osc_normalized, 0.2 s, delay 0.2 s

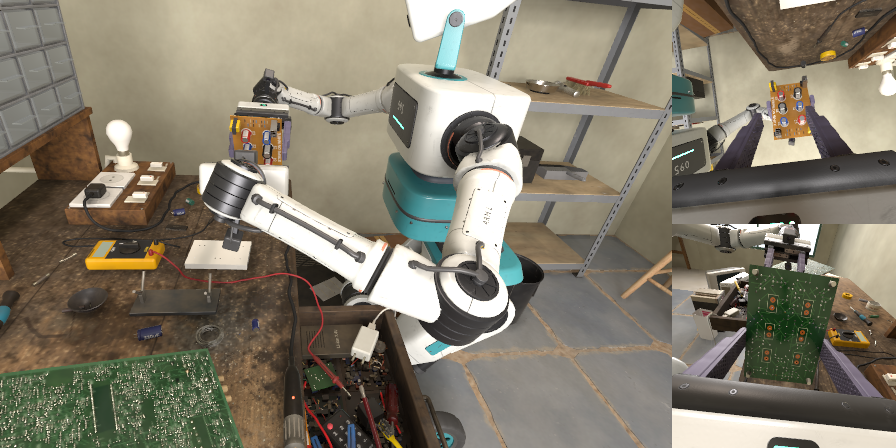R 460 -38 158, 2 94 -35, 100 -3 -1, 110. L 449 146 188, -2 -95 -32, 100 -1 -1, 66. Base. Camera 384 824 486, -12 -85 -51, -99 9 9

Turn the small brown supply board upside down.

[0.001, -0.010, -0.066, -0.281, -0.003, -0.001, -0.56, -0.059, 0.298, -0.106, 0.345, 0.005, 0.004, 0.28, 0.000, 0.000, 0.000]
